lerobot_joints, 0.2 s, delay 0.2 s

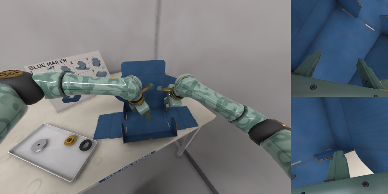R joints 69 33 -60 103 81 -100 -7, 580 -122 91, 44 19 -88, 89 7 45, 0. L joints 103 22 -102 102 100 -72 41, 504 -1 90, 20 -28 -94, -88 -47 -5, 77. Torso joints 275. Base. Head 0 42. Camera 174 0 497, 74 0 -67, 0 -100 0
{"right_j1.pos": 69.3, "right_j2.pos": 33.2, "right_j3.pos": -60.0, "right_j4.pos": 103.1, "right_j5.pos": 81.3, "right_j6.pos": -99.6, "right_j7.pos": -7.3, "right_grip.pos": 0, "left_j1.pos": 102.6, "left_j2.pos": 21.6, "left_j3.pos": -101.8, "left_j4.pos": 101.5, "left_j5.pos": 100.1, "left_j6.pos": -71.7, "left_j7.pos": 40.7, "left_grip.pos": 70, "t1.pos": 274.7, "forward.pos": 0.0, "left.pos": 0.0, "turn_left.pos": 0.0, "pan.pos": -0.1, "tilt.pos": 42.0}

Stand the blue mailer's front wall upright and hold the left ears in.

{"right_j1.pos": 68.9, "right_j2.pos": 32.8, "right_j3.pos": -60.3, "right_j4.pos": 102.0, "right_j5.pos": 80.7, "right_j6.pos": -99.1, "right_j7.pos": -8.0, "right_grip.pos": 0, "left_j1.pos": 116.9, "left_j2.pos": 23.5, "left_j3.pos": -109.7, "left_j4.pos": 116.4, "left_j5.pos": 98.7, "left_j6.pos": -81.7, "left_j7.pos": 93.9, "left_grip.pos": 70, "t1.pos": 274.3, "forward.pos": 0.1, "left.pos": 0.0, "turn_left.pos": 0.0, "pan.pos": -0.1, "tilt.pos": 42.0}
